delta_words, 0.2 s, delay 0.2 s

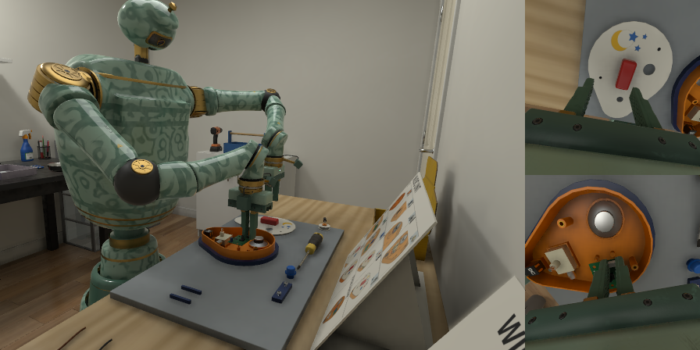R -24 317 783, 0 100 -1, 89 0 -45, 11. L 44 289 1029, 0 100 0, -40 0 -92, 56. Base. Camera 1150, 1 19 98, 100 -4 0

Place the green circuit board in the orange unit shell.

R down 18 away 1 ccw 3 close 11 L right 0 B500500500
